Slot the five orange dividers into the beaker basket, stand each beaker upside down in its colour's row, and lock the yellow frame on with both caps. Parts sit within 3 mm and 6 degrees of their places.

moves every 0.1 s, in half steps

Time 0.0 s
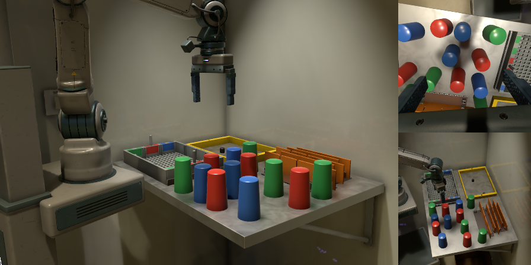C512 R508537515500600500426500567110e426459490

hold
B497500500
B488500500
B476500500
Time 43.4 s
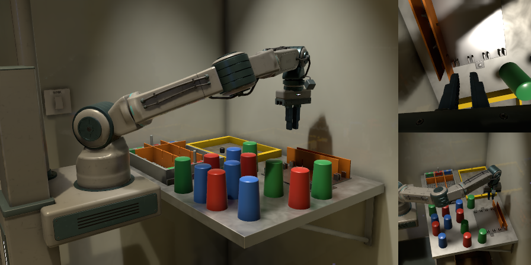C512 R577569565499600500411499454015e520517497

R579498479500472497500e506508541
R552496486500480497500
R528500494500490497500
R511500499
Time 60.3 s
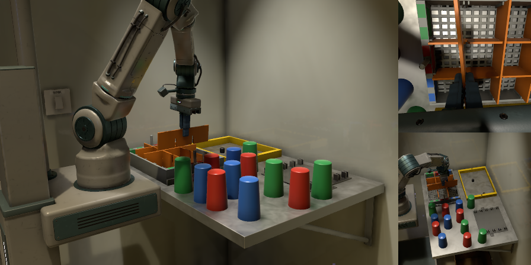C512 R483573571493600505439492579003e481469492

R479532504500518503500e498496522
R494520501e503500512
hold
R500500500500500500500
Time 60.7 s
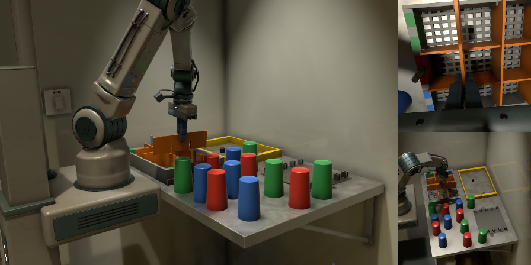C512 R482577571492600506443491582003e481468495

hold
R503502500
R502514501
R500526503
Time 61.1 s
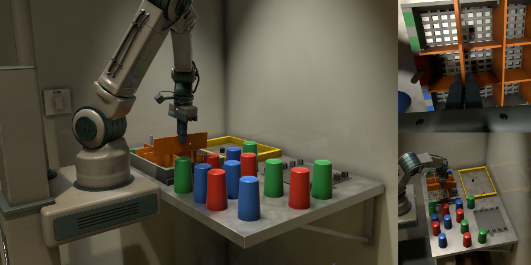C512 R482579571492600505443491582003e482468496

R499528504
R497522500
R502512494500504500500
R506506489500506500500
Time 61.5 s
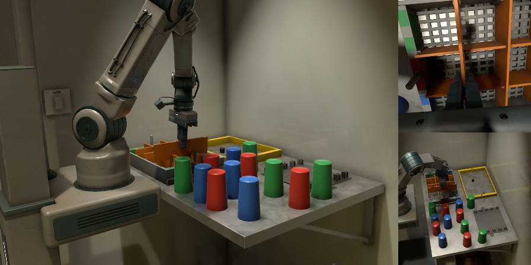C512 R482582571493600506445491583003e483469498

R508506499
R509506508499504502500
R508504509498504499500
R505504507501500496500
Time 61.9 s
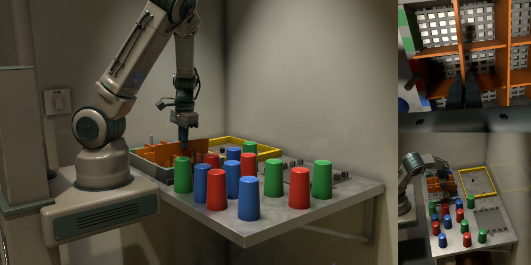C512 R483583572493600506446491583003e485470499

R509506502504492495500
R508506496501490496500
R500506500495494491500
R492504504488502486500
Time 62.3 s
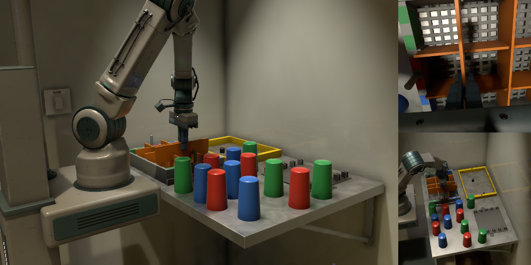C512 R483584571497600504442495582003e483469500

R493502502490502490500
hold
R500498500500500500500
hold
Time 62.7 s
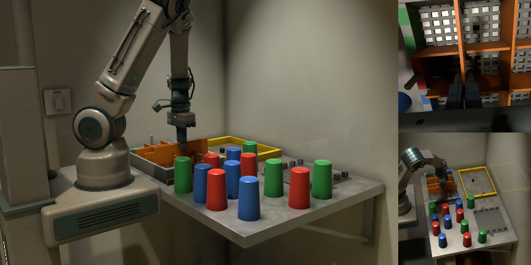C512 R482584572500600501443500582003e481467505

R499502502
R500512500
R500524500
R498532499
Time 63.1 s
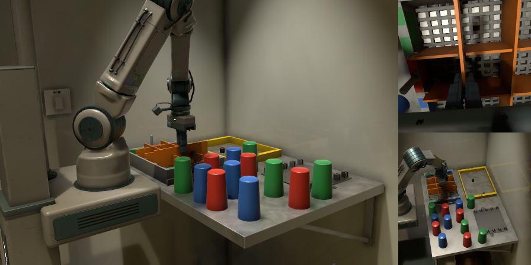C512 R482588572500600501443500582003e482468507

R498536499
R498530499
R498520499
R498508499
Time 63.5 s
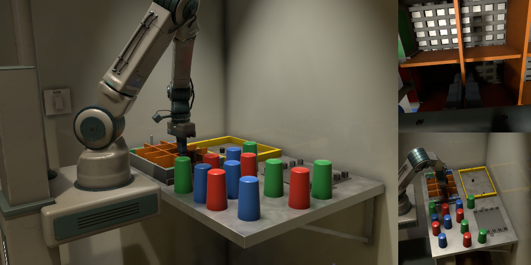C512 R482593572500600500443500582003e485470510

hold
R498500499500500500500
hold
R498500499500500500512
hold
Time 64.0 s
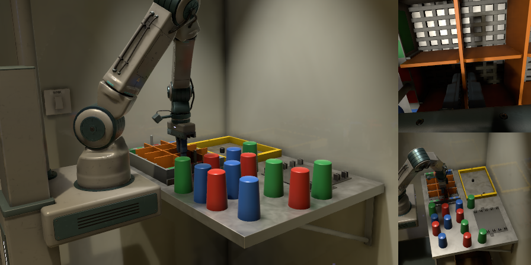C512 R482593571500600500443500582015e486470511

hold
hold
R502498501
R502484501
R500466500
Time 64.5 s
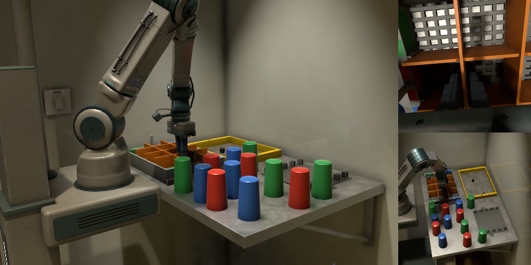C512 R482591572500600500443500582015e485470510

R501444493497500503500
R499428482494500508500
R501434454493500512500
R503450426490500515540
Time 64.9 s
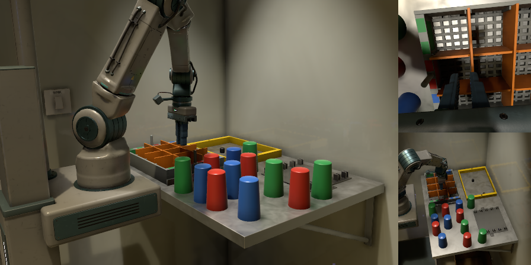C512 R482578565494600496443500582015e479466499

R504470406489500517540
R506484400489500517540e490512417
R506494397487500516511e491516421
R506498397486500517500
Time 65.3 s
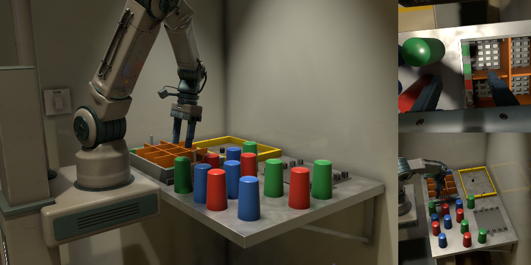C512 R484574544483598488443500582065e475468481

R505498401487500516500
R504500408490500515500
R504500428491500511500
R502500453494500508500
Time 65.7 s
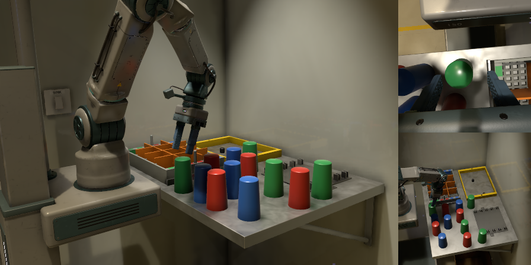C512 R485574526473595482443500582065e472470469

R502500478
R501500493
hold
hold
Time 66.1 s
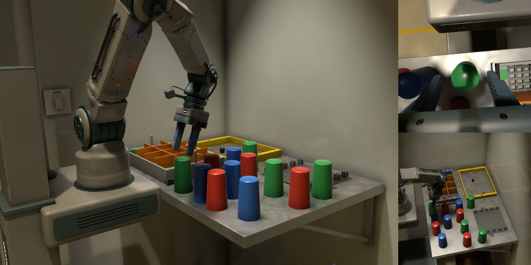C512 R485574525472594481443500582065e471471468

R499510502
R500524500
R500536500e531514507
R500542500e536518506
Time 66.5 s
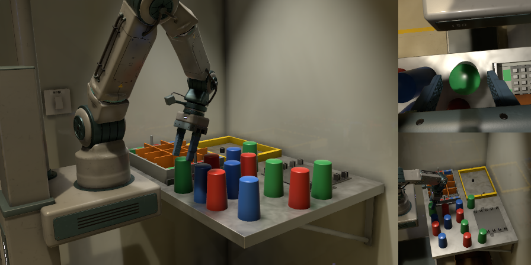C512 R485580525472594481443500582065e474472469

R500536500
R500526500
R500514500
hold
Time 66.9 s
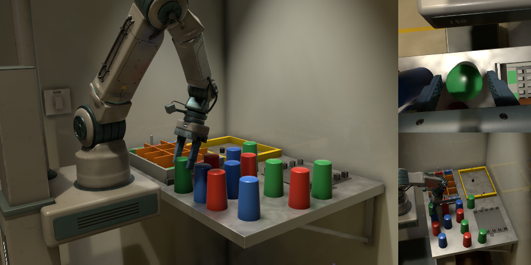C512 R485585525472594481443500582065e479474470

R500500500
R499500502500500500480
hold
R500500500
hold
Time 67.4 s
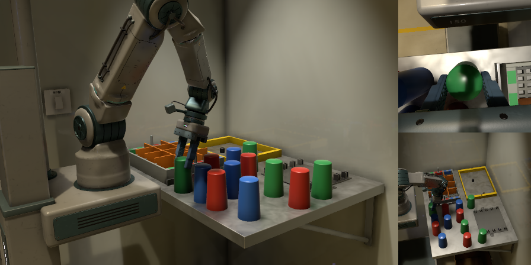C512 R485585525472594481443500582047e479474470

R500496500
R500480500
R500460500
R500436500
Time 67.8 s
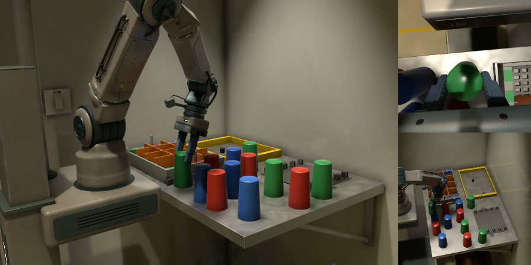C512 R485579525472594481443500582047e476472469

R496418505
R484424526e460480501
R469442552e484484523
R457464576e501480550
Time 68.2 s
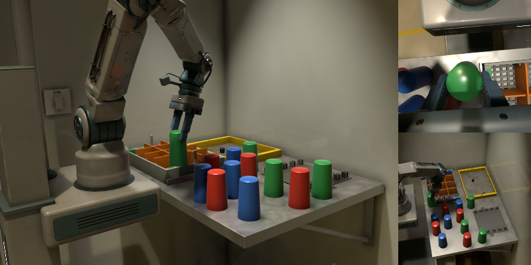C512 R480564532473594481443500582047e467468470

R449480590e511478570
R442492595e515480581
R442498595e512482587
R444500596e510486590
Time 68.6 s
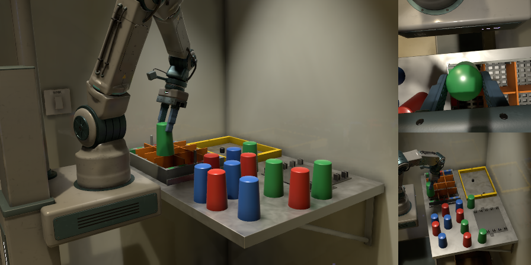C512 R468563552472594481443500582047e469463486

R445500597e510490590
R445500597e513498590
R445502594e518504586
R445502591e522512584
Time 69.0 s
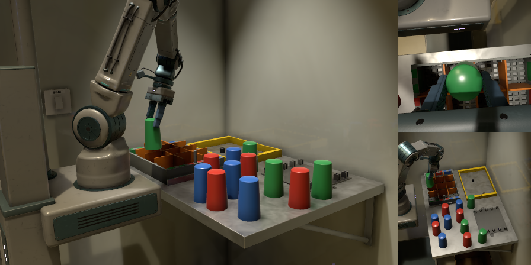C512 R456563572472594480443500582047e471462506

R447502591
R450504588
R452508582
R459510570
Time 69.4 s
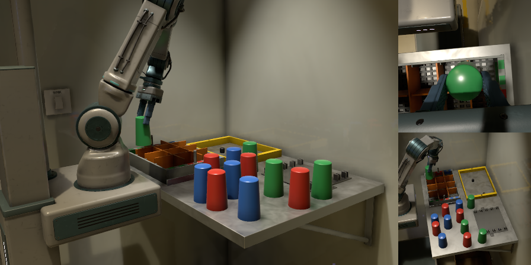C512 R445564590472594480443500582047e476466523

R465512559500500500500e542542562
R476520540e576566549
R490534522e591580534
R497548507e593592528
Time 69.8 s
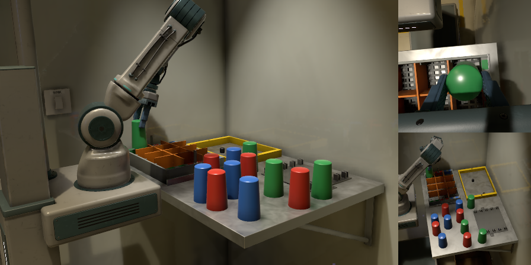C512 R441570598472594480443501582047e490478534

R499562502e600616529
R500562500e592628525
R503552500e579634523
R501532498e553604514
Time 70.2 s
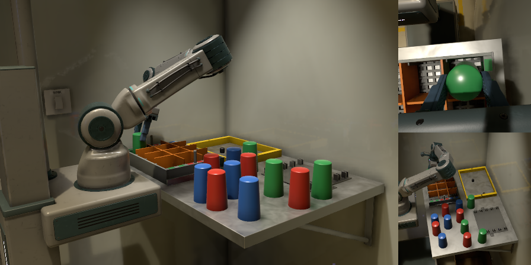C512 R441582598472594480443500582047e509505540

R500514500e523550506
hold
hold
R500500500500500500513
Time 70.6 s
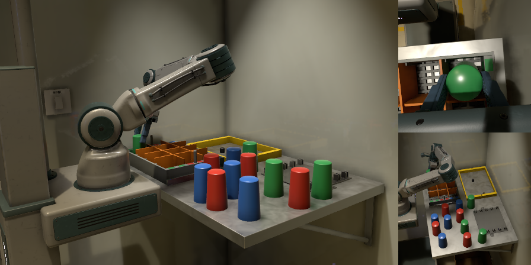C512 R441583598472594481443500582047e512511541

hold
hold
hold
hold
R500488500
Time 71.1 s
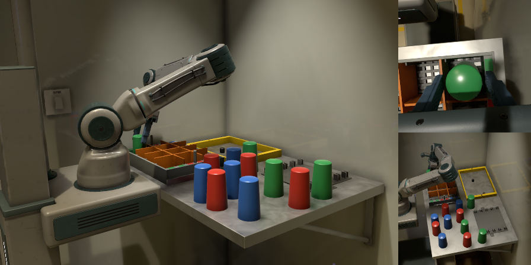C512 R441583598472594481443500582060e512511541

R500472500
R507454495501500498500
R520440488503500497500e498472468
R543444475504500495500e508476445
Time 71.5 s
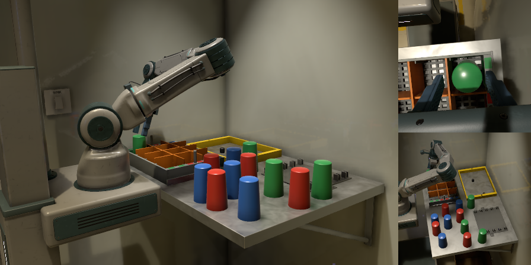C512 R442574597473595482443500582060e511506537

R569460458503500493505e515480420
R587478449505500491500e520488405
R592490446506500492500e518498401
R593496444505500491500e515502402
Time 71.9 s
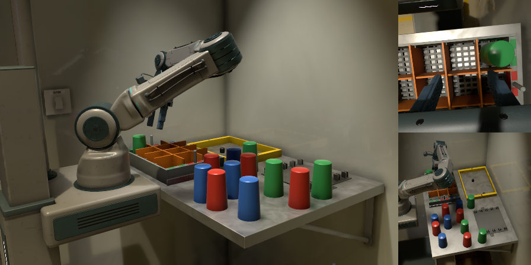C512 R460568587478597486444499583065e515504518

R593500444505500491500e511506404
R592502446505498491500e507510405
R594500447505498491500e501512409
R592500446506500489500e496514409
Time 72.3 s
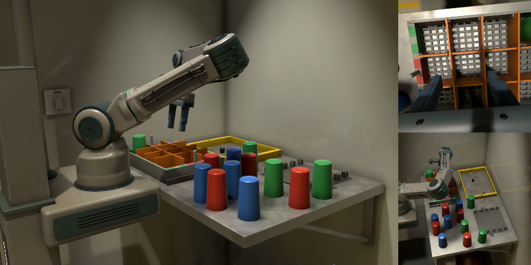C512 R480568576484598490443500582065e516506497

R592500446506500489500e493516413
R592500446505500491500e491518416
R595500445505500491500e486516422
R594502447505500491500e473494425
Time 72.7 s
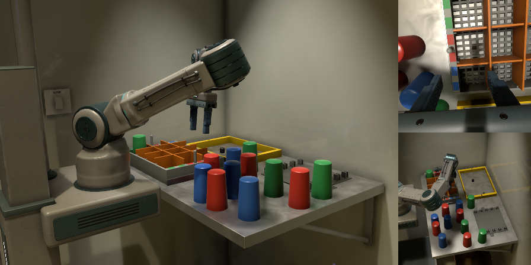C512 R500568564491599494443500582065e514510479

R592502446505500491500e467484432
R588508448505500491500e474498440
R586516451506500489500e484520446
R567526461505500491500e487514462
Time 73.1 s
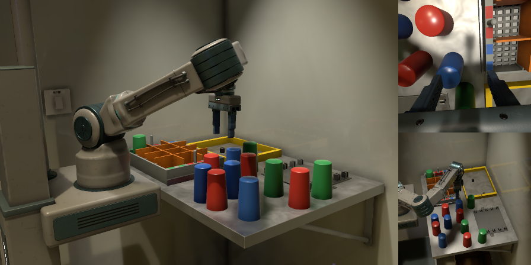C512 R519570553497600498443500582065e509510466

R540530479e486494479
R516524493503500497500e488484493
hold
R501502498
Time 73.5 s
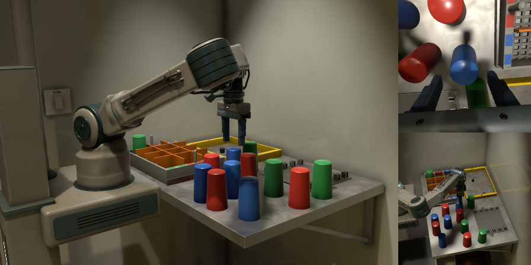C512 R525575550500600500443500582065e506509463

hold
hold
R499506502
R498516499
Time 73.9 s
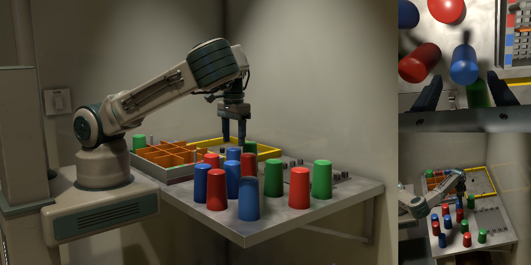C512 R525576550500600501443500582065e507509463

R500530500
R500540500
R500540500
R498532499
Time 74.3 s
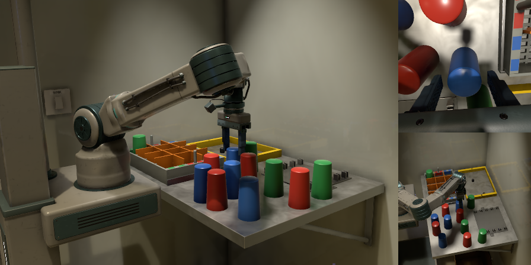C512 R525584550500600500443500582065e508512463

R500518500e506514499
hold
hold
R500500500500500500480
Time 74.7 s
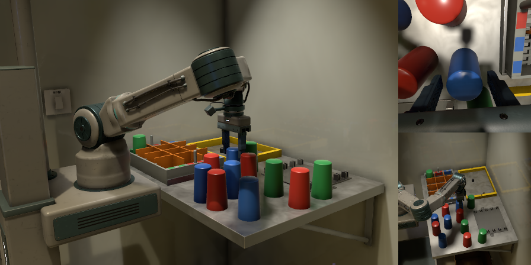C512 R525585550500600500443500582060e509513463

hold
hold
R500488500
R500470500500500500495
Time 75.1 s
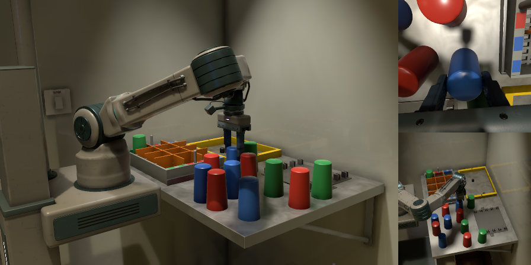C512 R525583550500600500443500582048e508513463

R499444502
R499420502e483464502
R487418516e489464514
R469432539e498464534
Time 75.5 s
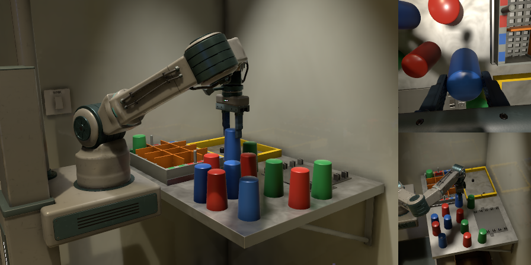C512 R523568552500600501443499582048e506506464

R450456565e507466555
R438476581e515470571
R433490587e517474581
R431498589e517478588
